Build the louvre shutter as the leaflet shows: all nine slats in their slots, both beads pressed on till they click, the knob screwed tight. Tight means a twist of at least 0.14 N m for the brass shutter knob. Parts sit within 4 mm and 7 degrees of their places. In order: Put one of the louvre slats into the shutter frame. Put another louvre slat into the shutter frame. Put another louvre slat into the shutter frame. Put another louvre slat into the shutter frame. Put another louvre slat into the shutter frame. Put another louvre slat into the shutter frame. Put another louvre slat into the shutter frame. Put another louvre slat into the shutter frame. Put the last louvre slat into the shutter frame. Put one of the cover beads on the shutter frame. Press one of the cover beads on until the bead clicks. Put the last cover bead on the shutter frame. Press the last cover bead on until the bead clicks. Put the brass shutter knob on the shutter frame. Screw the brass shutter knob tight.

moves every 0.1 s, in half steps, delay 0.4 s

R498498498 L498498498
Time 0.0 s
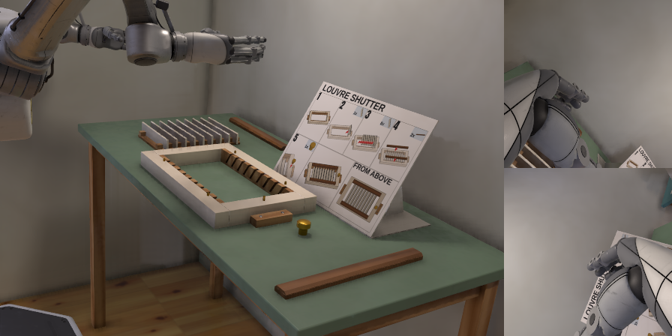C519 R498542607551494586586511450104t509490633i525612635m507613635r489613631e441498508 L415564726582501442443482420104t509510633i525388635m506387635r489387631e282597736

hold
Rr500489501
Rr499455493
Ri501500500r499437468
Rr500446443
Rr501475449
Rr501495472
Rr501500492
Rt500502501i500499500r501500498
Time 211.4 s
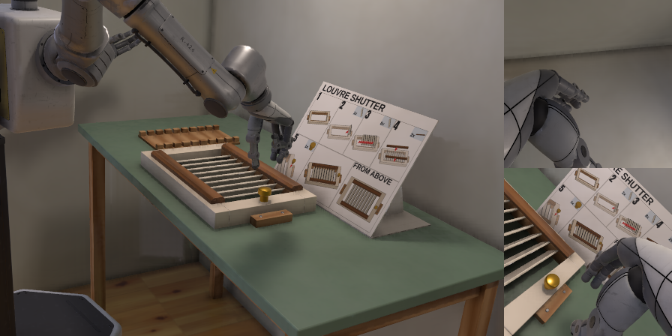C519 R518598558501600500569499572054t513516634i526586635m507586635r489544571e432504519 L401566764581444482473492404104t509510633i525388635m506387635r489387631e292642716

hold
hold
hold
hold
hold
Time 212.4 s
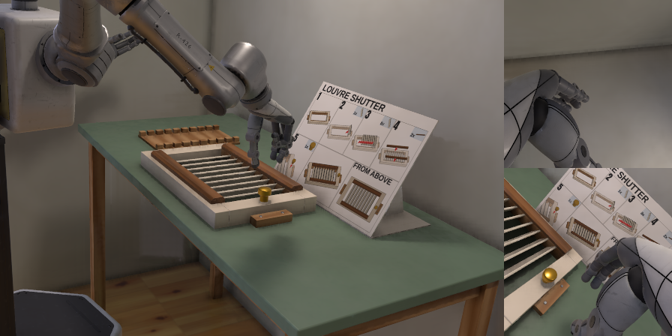C519 R518597555500600500569500572053t513516634i526586635m507585635r489544571e430503519 L402566764581445482473492404104t509510633i525388635m506387635r489387631e292642716

done
